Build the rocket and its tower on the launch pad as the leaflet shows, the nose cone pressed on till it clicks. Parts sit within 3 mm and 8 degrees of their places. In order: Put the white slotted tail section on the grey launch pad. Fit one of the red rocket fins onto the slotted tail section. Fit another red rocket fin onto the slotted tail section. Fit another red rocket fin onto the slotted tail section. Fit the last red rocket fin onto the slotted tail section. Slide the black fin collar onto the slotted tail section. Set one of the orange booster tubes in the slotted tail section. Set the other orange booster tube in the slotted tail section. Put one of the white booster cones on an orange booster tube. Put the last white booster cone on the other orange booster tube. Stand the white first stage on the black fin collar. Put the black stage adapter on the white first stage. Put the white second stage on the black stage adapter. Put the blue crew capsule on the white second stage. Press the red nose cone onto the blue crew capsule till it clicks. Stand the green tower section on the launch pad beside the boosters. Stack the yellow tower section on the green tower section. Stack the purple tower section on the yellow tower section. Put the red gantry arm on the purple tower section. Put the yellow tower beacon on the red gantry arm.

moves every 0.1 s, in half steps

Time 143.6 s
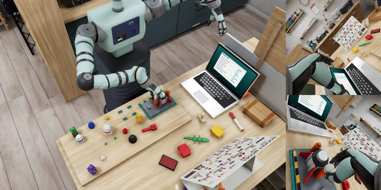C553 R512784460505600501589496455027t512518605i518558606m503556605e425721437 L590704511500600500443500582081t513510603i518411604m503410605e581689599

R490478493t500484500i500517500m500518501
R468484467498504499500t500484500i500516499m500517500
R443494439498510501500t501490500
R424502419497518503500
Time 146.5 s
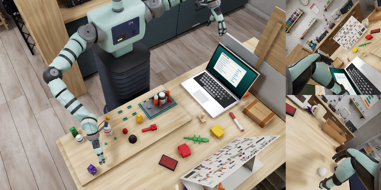C553 R439795374502600496528496404068t513499605i518579605m503579605e385716443 L589704511500600500443500582081t513510603i518411604m503410605e581689599

R500512500t500504500i500495500m500495500
R500528500t500510500i500489500m500489500
R500532500t500511500i500488500m500488500
R499532502t500511500i500488500m500488500
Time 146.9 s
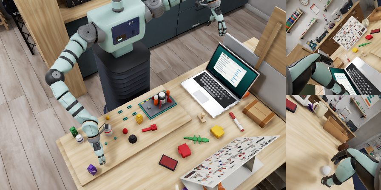C553 R439801373501600496528496404048t513508605i518568605m503568605e386719442 L590704511500600500443500582081t513510603i518411604m503410605e581689599

R499524502t500510500i500488500m500488500
R497516503t499510500i500488500m500488500
Rt499510500i500488500m500488500
Rt500510500i500494500m500494500
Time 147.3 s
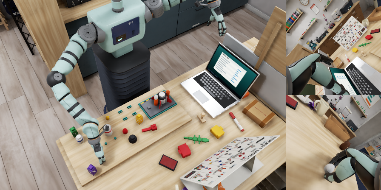C553 R439805373502600496529496404022t512520605i518554606m503554606e387722442 L589703511500600500443500582081t513510603i518411604m503410605e581689599

Rt500503500i500498500m500499500
Rt501504499i500496499m500498499
R501496502t501507498i500492498m500496499
R501484502t501509497i499491497m500496498
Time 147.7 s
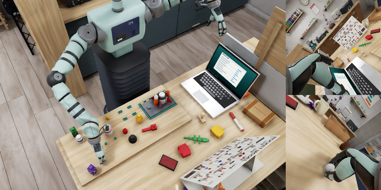C553 R439804373502600496529496404017t513522605i518553606m503551605e387722442 L589704511500600500443500582081t513510603i518411604m503410605e581689599

R506470508e501478498
R526460531500496500500t501511497i499491497m500497499
R548452554500494500500
R565452574500488500500
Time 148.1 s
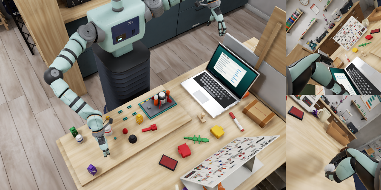C553 R447796381502600496532495405016t513522604i517552605m503549604e385716442 L589704511500600500443500582081t513510603i518411604m503410605e581689599

R578454586500482500500
R586456590500478500500
R587460593502476501500
R586462595502474501500e526486489
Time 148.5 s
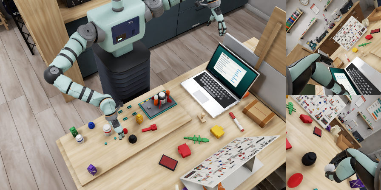C553 R465787401502600496547495412016t513522604i517552605m503549604e386714442 L590704511500600500443500582081t513510603i518411604m503410605e581689599

R586464595502472501500e538490486
R586466595502474501500e546498485
R588468595501474498500e557498484
R586472595501474498500
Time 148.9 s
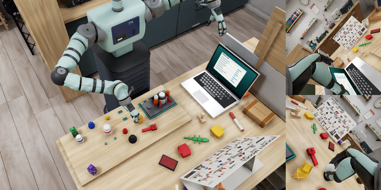C553 R487779425503600496566495425016t513522604i517552605m503549604e400712438 L590704511500600500443500582081t513510603i518411604m503410605e581689599

R586472595502474501500
R587474593502474501500
R587478593500474500500
R586480595501474498500e590502498
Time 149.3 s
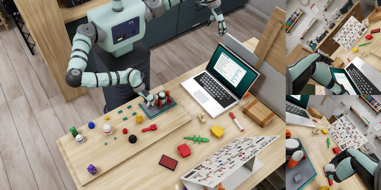C553 R504775443503600497578496437016t513522604i517552605m503549604e413713436 L590704511500600500443500582081t513510603i518411604m503410605e581689599

R586484595501474498500
R586490597500476500500
R583496594500480500500
R573508583501484498500
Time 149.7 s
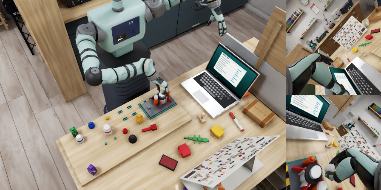C553 R523775464503600497587496451016t513522604i517552605m503549604e436714439 L590704511500600500443500582081t513510603i518411604m503410605e581689599

R560520566501488498500
R534524539
R513522519e520516510
R501514504
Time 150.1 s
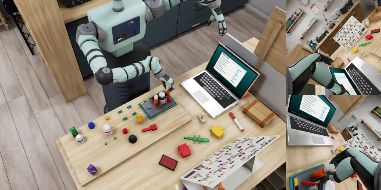C553 R531780472503600498589496455016t513522604i517552605m503549604e447719444 L590704511500600500443500582081t513510603i518411604m503410605e581689599

R496502501501500498500t500511498
R496498501
hold
hold
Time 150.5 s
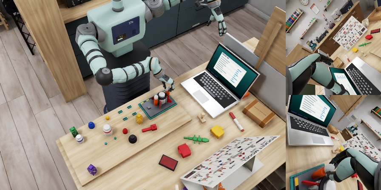C553 R531780472504600498589496455016t512523605i517552605m503549604e447720444 L590704511500600500443500582081t513510603i518411604m503410605e581689599

hold
R496498499
R494498498
hold
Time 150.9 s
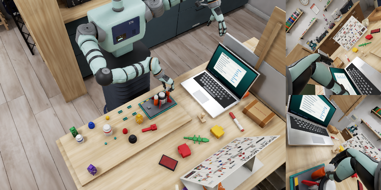C553 R530780472504600498589496455016t512523605i517552605m503549604e446720444 L590704511500600500443500582081t513510603i518411604m503410605e581689599

hold
hold
hold
R500498500502500501500
R501498498503500503500
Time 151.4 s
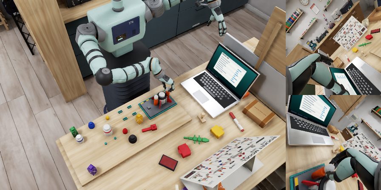C553 R531781472503600499589497455016t512523605i517552605m503549604e446720444 L590704511500600500443500582081t513510603i518411604m503410605e581689599

R498500499
R498502501
R498504501
R496504501
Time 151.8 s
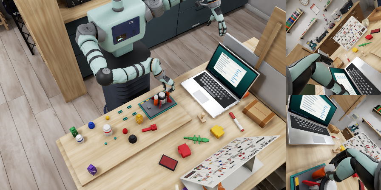C553 R531782472502600499589498455016t512523605i517552605m503549604e447721444 L590704511500600500443500582081t513510603i518411604m503410605e581689599

R496504501
R498506499
R498506499
R496506501
